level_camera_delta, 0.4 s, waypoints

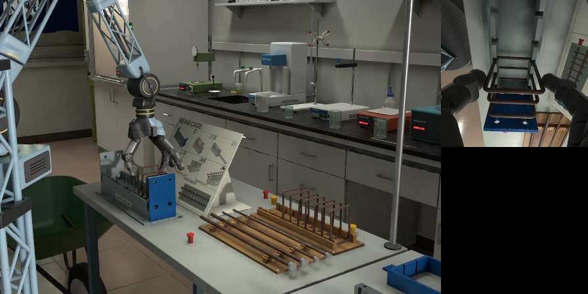R -241 480 1739, 2 100 -3, 83 0 56, 76, tips 0 -51 176, 30 107 170, 0 48 178, -30 106 170. Base. Camera 621, 0 23 97, 100 0 0

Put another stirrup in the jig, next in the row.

R499515500500500500485t500503500i500504498m500495500r500504497 B500500500
